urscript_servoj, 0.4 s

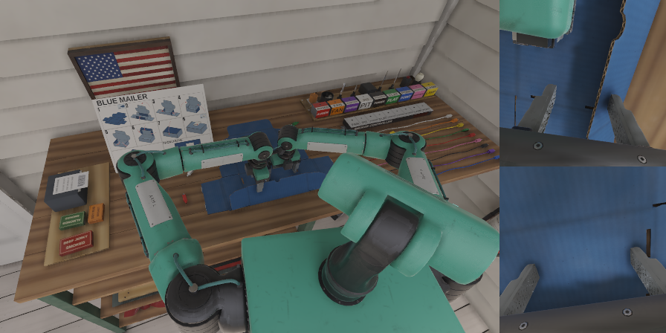R joints 83 23 -96 91 82 -81 59, 600 -59 15, 2 0 -100, 17 -99 0, 106. L joints 85 27 -94 105 82 -85 -1, 535 58 58, 4 0 -100, -98 -17 -4, 60. Torso joints 632. Base. Camera -65 179 893, 63 -10 -77, -13 -99 2
servoj([1.4406, 0.4098, -1.6737, 1.5887, 1.4259, -1.4084, 1.0271]) # right
rq_move(9) # right
servoj([1.4851, 0.4747, -1.6409, 1.8411, 1.4226, -1.4815, -0.0239]) # left
rq_move(116) # left
set_torso([0.632])
set_base([0.000, 0.000, 0.0000])

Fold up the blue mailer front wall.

servoj([1.4249, 0.3973, -1.6976, 1.5768, 1.3980, -1.3989, 1.0298]) # right
rq_move(7) # right
servoj([1.4847, 0.5133, -1.6373, 2.0249, 1.3742, -1.4935, 0.1133]) # left
rq_move(128) # left
set_torso([0.631])
set_base([0.000, 0.000, -0.0003])
